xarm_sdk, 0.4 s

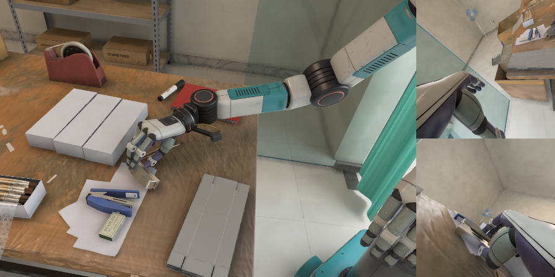R 565 -478 21, 68 9 -72, 72 6 69, 22, tips 16 36 118, 23 74 123, 6 71 123, -8 29 64, -17 31 56. L 378 -40 169, 0 0 -100, -100 0 0, 93, tips 15 10 122, 21 -103 119, 4 -105 123, -13 -106 119, -28 -101 98. Camera 769 -9 525, -50 -59 -64, -80 60 8
right.set_servo_cartesian([565.1, -478.3, 21.1, 136.5, -1.7, 96.1])
right.set_gripper_position(201)
right.move_thumb(16.4, 35.5, 117.8)
right.move_index(23.3, 74.3, 123.3)
right.move_middle(6.0, 70.7, 122.7)
right.move_ring(-7.6, 28.7, 64.0)
right.move_little(-17.1, 31.2, 56.4)
left.set_servo_cartesian([378.1, -39.8, 168.8, -180.0, -0.1, -90.0])
left.set_gripper_position(850)
left.move_thumb(15.0, 9.7, 122.0)
left.move_index(21.3, -103.4, 119.1)
left.move_middle(4.0, -104.9, 122.9)
left.move_ring(-12.6, -105.6, 119.4)
left.move_little(-28.4, -101.5, 98.4)

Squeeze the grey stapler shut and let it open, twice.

right.set_servo_cartesian([557.7, -478.5, -7.9, 138.1, -1.9, 96.1])
right.set_gripper_position(54)
right.move_thumb(18.2, 55.8, 109.5)
right.move_index(21.1, 50.1, 117.3)
right.move_middle(5.5, 49.6, 115.3)
right.move_ring(-7.8, 29.2, 63.0)
right.move_little(-16.7, 31.2, 56.9)
left.set_servo_cartesian([379.6, -41.1, 168.3, -180.0, 0.0, -90.0])
